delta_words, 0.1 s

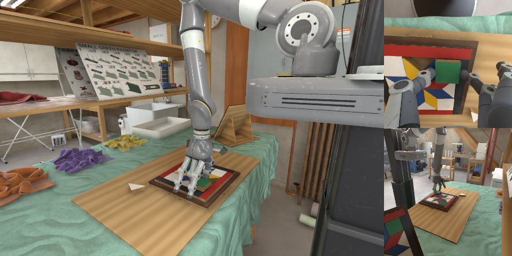R 28 394 680, -2 100 -2, -58 -3 -81, 56, tips 0 -41 176, 30 112 166, 0 38 178, -30 113 166. Base. Camera 1259, 0 26 97, 100 2 0

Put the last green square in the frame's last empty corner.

R down 3 tipaway 0 close 15t500502500i500500500m500496499r500500500 B500500500
